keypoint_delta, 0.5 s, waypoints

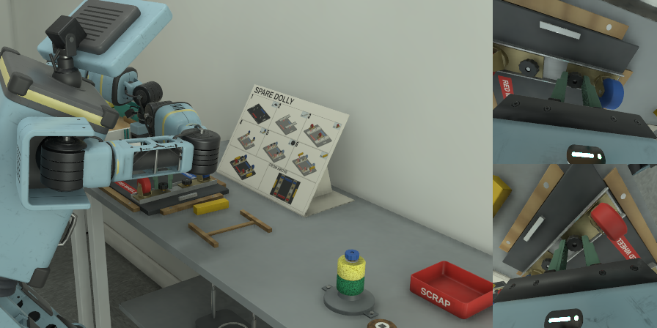R -235 763 1883, -1 100 -1, -100 -1 -9, 28. L -297 763 2098, 0 100 0, 78 0 63, 27. Base. Camera 809, 0 35 94, 100 0 0

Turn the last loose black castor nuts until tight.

R499502499473500494529500506 L500503500481500480519500520 B500500500
